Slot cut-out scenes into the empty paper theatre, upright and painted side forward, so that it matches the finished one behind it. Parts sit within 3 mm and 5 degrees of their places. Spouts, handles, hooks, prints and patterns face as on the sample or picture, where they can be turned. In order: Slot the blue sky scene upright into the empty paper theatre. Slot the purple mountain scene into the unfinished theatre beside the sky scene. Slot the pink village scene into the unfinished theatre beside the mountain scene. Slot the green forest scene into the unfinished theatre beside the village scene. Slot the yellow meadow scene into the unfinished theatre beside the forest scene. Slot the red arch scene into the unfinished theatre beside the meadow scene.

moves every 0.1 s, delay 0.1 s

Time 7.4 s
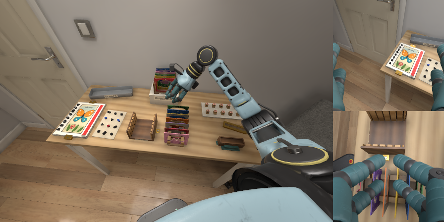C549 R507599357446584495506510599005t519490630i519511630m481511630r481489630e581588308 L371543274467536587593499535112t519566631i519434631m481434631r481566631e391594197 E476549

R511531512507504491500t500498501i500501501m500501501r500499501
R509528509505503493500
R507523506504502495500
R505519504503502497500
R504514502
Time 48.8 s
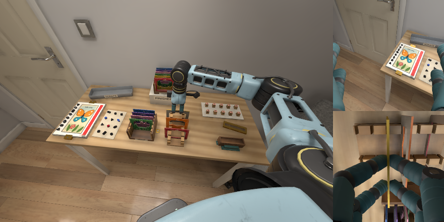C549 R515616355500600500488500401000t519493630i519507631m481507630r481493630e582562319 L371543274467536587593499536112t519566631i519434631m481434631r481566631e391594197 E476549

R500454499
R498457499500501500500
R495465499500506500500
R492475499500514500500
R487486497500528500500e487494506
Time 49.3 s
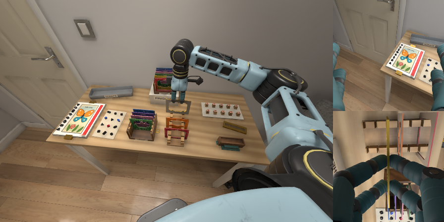C549 R512599355500600500478500402000t519493630i519507631m481506630r481493630e580557320 L371543274467536587593499536112t519566631i519434631m481434631r481566631e391594197 E476549

R482494495500542500500e486495506
R477498492500555500500
R474499490499562500500
R470499487499565500500
R467500485499566500500
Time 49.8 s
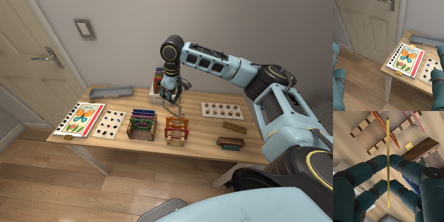C549 R503598352500600499418500443000t519493630i519507631m481506630r481493630e572556323 L371543274467536587593499536112t519566631i519434631m481434631r481566631e391594197 E476549

R466500484499567500500
R466500483499568500500e474502505
R466500482499568501500e475501504
R466500482499567501500e473499504
R467500483499567501500
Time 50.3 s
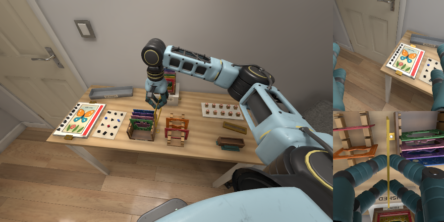C549 R488598345499600498408500539000t519493630i519507631m481506630r481493630e561557326 L371544274467536587593499536112t519566631i519434631m481434631r481566631e391595197 E476549

R467499484499567501500
R468499487499567501500
R470499489500565502500
R474500492500558502500
R479502494500548502500
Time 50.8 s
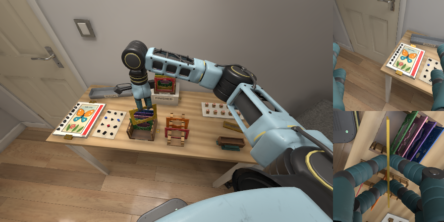C549 R472598340496600500488500599000t519493630i519507631m481506630r481493630e549558326 L371543274467536587593499536112t519566631i519434631m481434631r481566631e391594197 E476549

R484507497500533501500
R488513499500519501500
R492517499500508501500
R496519500500503501500e498505499
R499517499
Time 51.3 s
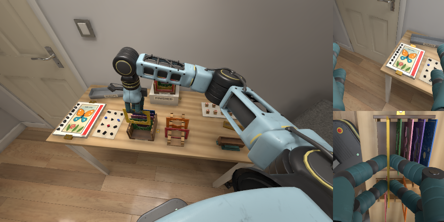C549 R468604340495600500512500599000t519493630i519507631m481506630r481493630e545561326 L371543274467536587593499536112t519566631i519434631m481434631r481566631e391594197 E476549

R501513500
R501508499
hold
hold
hold
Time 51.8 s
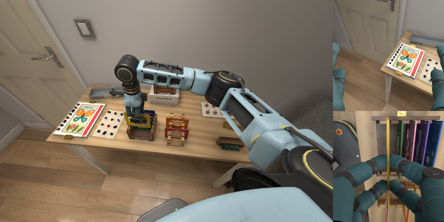C549 R467607340495600500512500599000t519493630i519507631m481506630r481493630e545562325 L371543274467536587593499536112t519566631i519434631m481434631r481566631e391594197 E476549

hold
hold
R502499500
R503499500
hold
hold
Rt500510496r500515492
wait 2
R502499499502500500500
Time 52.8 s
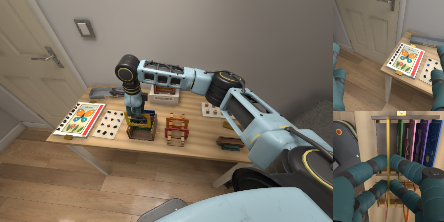C549 R468607340495600500512500599000t519493631i519507631m481507630r481493630e545562325 L371543274467536587593499536112t519566631i519434631m481434631r481566631e391594197 E476549

R503500499503500500500
R504503499
R505507500
R505509500
R505509499
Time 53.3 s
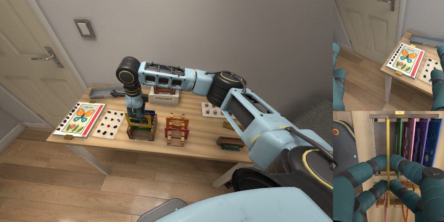C549 R469609340495600503512498599000t519493631i519507631m481507630r481493630e547563326 L371543274467536587593499535112t519566631i519434631m481434631r481566631e391594197 E476549

R505509499
R503509499
R501511500500500499500
R499514500500500498500
R497518500500500497500
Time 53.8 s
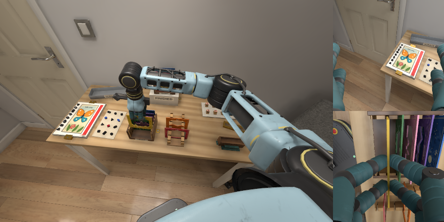C549 R469614340496600503512498599000t519493631i519507631m481507630r481493630e546565325 L371543274467536587593499536112t519566631i519434631m481434631r481566631e391594197 E476549

R497521500500500497500
R498523500500500497500
R499523499
R501520499
R501515499
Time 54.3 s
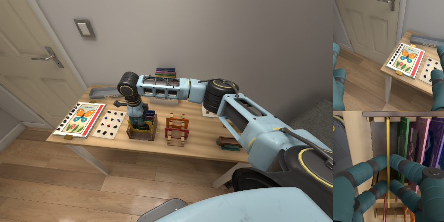C549 R468623340500600502511498599000t519493631i519507631m481507630r481493630e543568324 L371543274467536587593499536112t519566631i519434631m481434631r481566631e391594197 E476549

R501509499
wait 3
Rt500507497i500488495m500488495r500511495
Rt500502499i500496498m500496498r500504498
R501499498t500499500i500501500m500501500r500499500
R501498498t500497500i500503500m500503500r500497500
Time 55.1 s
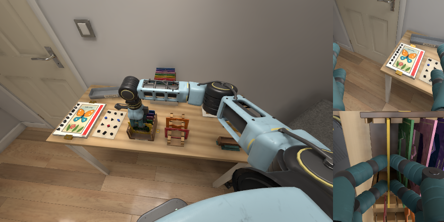C549 R468626340500600503511497599000t519493631i519507631m481507631r481492630e543569324 L371543274467536587593499536112t519566631i519434631m481434631r481566631e391594197 E476549

R502492498
R504485498t500498500
R513477498
R525474496500500502500t500499500i500501500m500501500e527489505
R543476495500500506500r500499500e552491503
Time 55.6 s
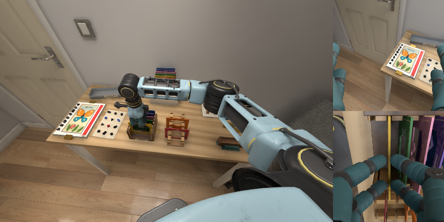C549 R471619339499600503511497599005t519489631i519510631m481510631r481490630e548567325 L371543274467536587593499535112t519566631i519434631m481434631r481566631e391594197 E476549

R558482492500500511500t500499500i500501500m500501500
R569492490500500516500m500501500
R572499488500500519500
R569506488500500520500
R560508488500500519500r500499501
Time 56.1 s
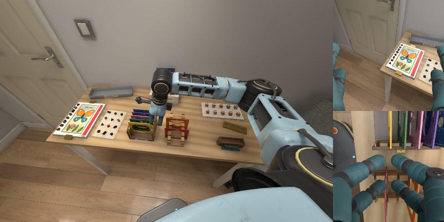C549 R494615336479598504512498599006t519489631i519511631m481511631r481489630e585566316 L371543274467536587594499535112t519566631i519434631m481434631r481566631e391595197 E476549

R544508491500500516500
R527507494500500512500
R513504498
hold
hold
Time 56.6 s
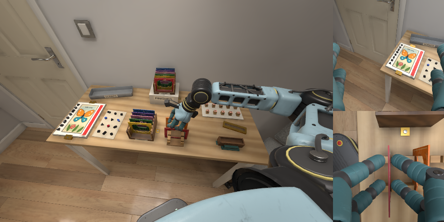C549 R509618333460592505512500599006t519489631i519511631m481511631r481488631e602562303 L371543274467536587594499535112t519566631i519434631m481434631r481566631e391594198 E476549

hold
hold
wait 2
R500500499
R499500499
hold
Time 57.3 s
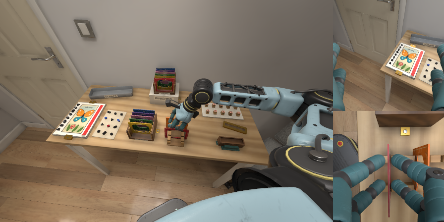C549 R509618333461592505512500599006t519489631i519511631m481511631r481488631e602562304 L371543274467536587593499535112t519566631i519434631m481434631r481566631e391594197 E476549

hold
R501500499
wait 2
R501503499
R502506499
R502511499501500501500
R503514499
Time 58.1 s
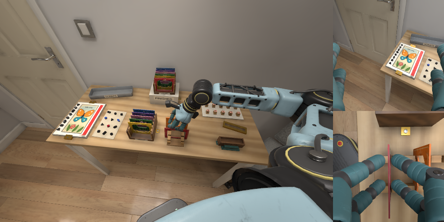C549 R509620333460592505512500599006t519489631i519511631m481511631r481488631e602562303 L371543274467536587593499535112t519566631i519434631m481434631r481566631e391594197 E476549

R502514499
R501512499
R501508499
hold
hold
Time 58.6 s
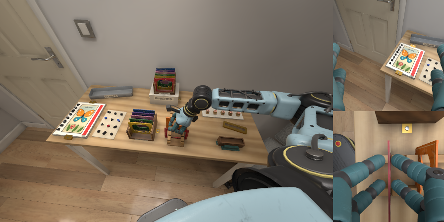C549 R509625333460591505512500599006t519489631i519511631m481511631r481488631e602563303 L371543274467536587593499535112t519566631i519434631m481434631r481566631e391594197 E476549

hold
R500500499t500504500i500494500m500495500r500506500
R499499499
Rt500504500i500494500m500495500r500506500
R499497500t500504500m500500499r500501499
R500493499t500502499i500495498m500495498r500506497
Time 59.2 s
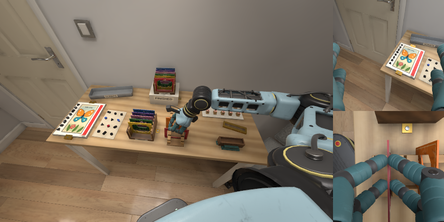C549 R509625333460591505512500599000t519492631i519506632m481508631r481492632e602564303 L371543274467536587593499536112t519566631i519434631m481434631r481566631e391594197 E476549

R500487499i500495497
R501477499
R501467500t500502499m500495498
R500458499
R498453499
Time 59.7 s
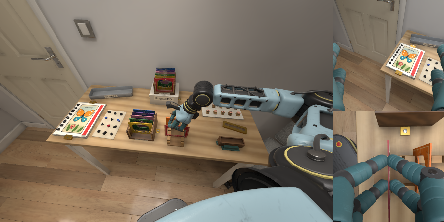C549 R509616333460591505512499599000t519492631i519505631m481508631r481493631e602561303 L371543274467536587593499536112t519566631i519434631m481434631r481566631e391594197 E476549

R490454500e491491511
R479457501
R462466501
R447475501500500501500
R435487500
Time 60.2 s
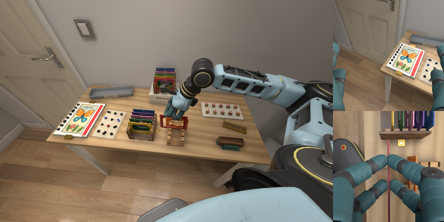C549 R500598333460592505512500599000t519492631i519505631m481508631r481493631e592560312 L371543274467536587593499536112t519566631i519434631m481434631r481566631e390594198 E476549

R430496499500500502500
R430505500500500503500
R434512501
R447517501501500503500
R462520501501500503500
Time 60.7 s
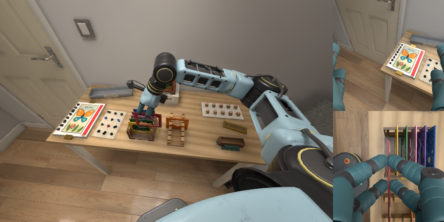C549 R469599334458591504512501599000t519492631i519505631m481508631r481493631e567565324 L371543274467536587593499536112t519566631i519434631m481434631r481566631e391594197 E476549

R479518501e484505502
R492514501e495504500
R499508500501500502500
R501504500
hold
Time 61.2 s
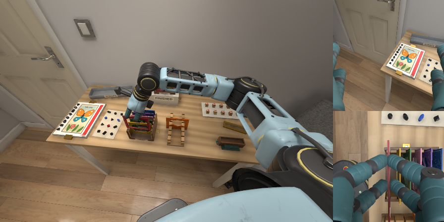C549 R463605335456590505512500599000t519492631i519505631m481508631r481493631e563567324 L371543274467536587593499536112t519566631i519434631m481434631r481566631e391594197 E476549

hold
Rt500502499
hold
hold
R502499499
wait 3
R503503500499500500500
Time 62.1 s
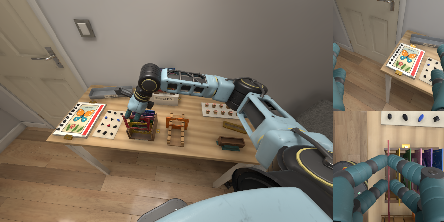C549 R463605335456589505512500599000t519492631i519505631m481508631r481493631e563567324 L371543274467536587593499535112t519566631i519434631m481434631r481566631e391594197 E476549

R504506500498500501500
R505509500i500497498
R505509500t500501499
R505508499
R503508499
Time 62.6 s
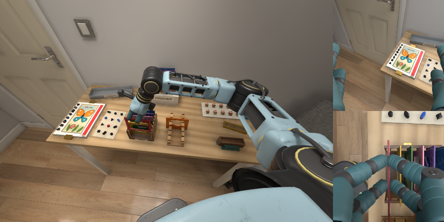C549 R465608335455589504512502599000t519492630i519505630m481508631r481493631e565568323 L371543274467536587593499535112t519566631i519434631m481434631r481566631e391594197 E476549

R501511499500501498500
R498515499499501497500
R497519500499500496500
R497522500
R498523500500500498500t500502500
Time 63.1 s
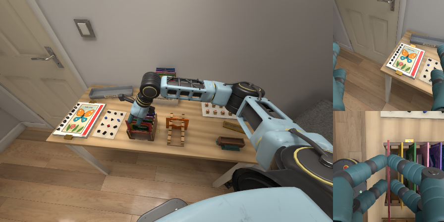C549 R464615335458591503512502599000t519492630i519505630m481508631r481493631e562571323 L371543274467536587593499536112t519566631i519434631m481434631r481566631e391594197 E476549

R499523499500500498500
R500520499i500496499
R501516499t500502499
hold
hold
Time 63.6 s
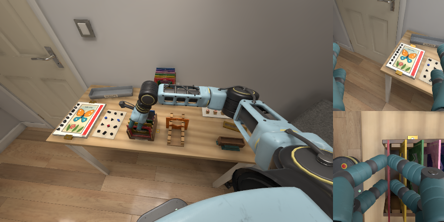C549 R463623335460592503512502599000t519492630i519505631m481508631r481493631e561574322 L371543274467536587593499536112t519566631i519434631m481434631r481566631e391594197 E476549

hold
R501500499
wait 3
Rt500501499i500497498m500496498r500505498
R501499499t500499500i500501499m500499499r500501499
R501499498t500497501i500506500m500503500r500497500
R501498498t500497501m500503500r500496500
R501494498m500503500r500496500
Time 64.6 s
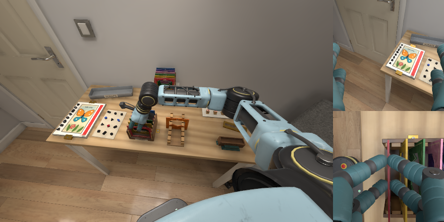C549 R463624335460592503512502599002t519490631i519508630m481509631r481491631e561574322 L371543274467536587593499536112t519566631i519434631m481434631r481566631e391594197 E476549

R501490499r500498500
R501483498
R501479498e500489503
R501477497
R501480496
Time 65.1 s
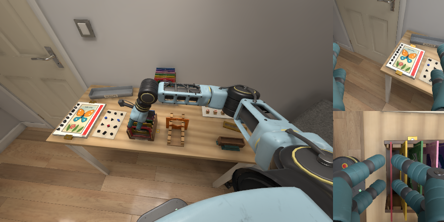C549 R463617334460592503512502599006t519489631i519511631m481512631r481488631e561571323 L371544274467536587593499535112t519566631i519434631m481434631r481566631e391595197 E476549

R501487497
hold
hold
hold
R504495498t500494500i500506500m500506500r500494500
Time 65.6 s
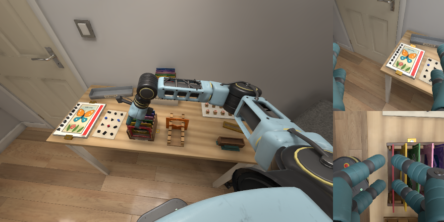C549 R463614334460592503512502599006t519489631i519511631m481512631r481488631e561570323 L371544274467536587593499535112t519566631i519434631m481434631r481566631e391595197 E476549

R509489498t500482500i500518500m500518500r500482500
R516479498t500472500i500529500m500528500r500471500
R523472498501500500500t500466500i500536500m500535500r500465500
R529465496t500464500i500539500m500538500r500462500
R533463496501500500500t500476500i500529499m500529499r500471499
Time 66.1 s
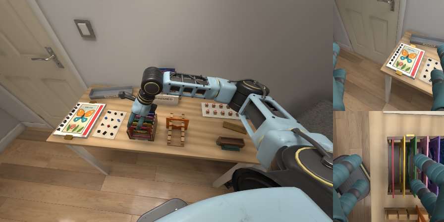C549 R470605333460591504512501599085t519448633i519549632m481549633r481451633e567566323 L371544274467536587593499535112t519566631i519434631m481434631r481566631e391595197 E476549

R535464496t500486498r500483498
R535467496501500500500t500495499i500507499
R533475496
R529483496
R523491497
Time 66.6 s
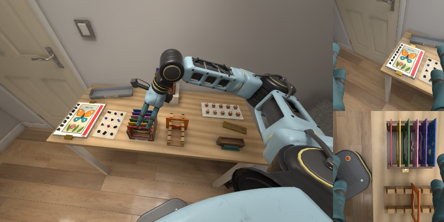C549 R484592331459591505512500599112t519434631i519566631m481566631r481434631e580561320 L371544274467536587594499535112t519566631i519434631m481434631r481566631e391595197 E476549

R516496498
R510499498
hold
hold
hold
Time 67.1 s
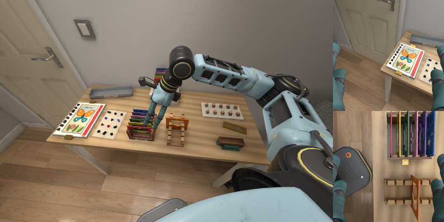C549 R488591330460591505512500599112t519434631i519566631m481566631r481434631e583561318 L371544274467536587593499535112t519566631i519434631m481434631r481566631e391595197 E476549

hold
hold
hold
hold
hold
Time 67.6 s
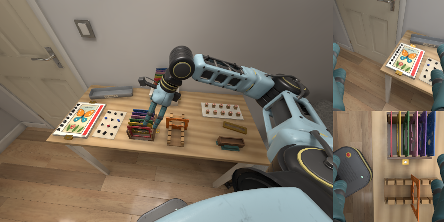C549 R488592331460591505512500599112t519434631i519566631m481566631r481434631e583561318 L371544274467536587593499536112t519566631i519434631m481434631r481566631e391595197 E476549

hold
hold
hold
hold
hold
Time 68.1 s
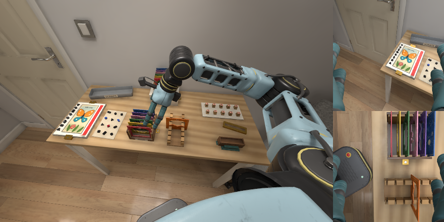C549 R488592331460591505512500599112t519434631i519566631m481566631r481434631e583561318 L371544274467536587593499536112t519566631i519434631m481434631r481566631e391595197 E476549

done
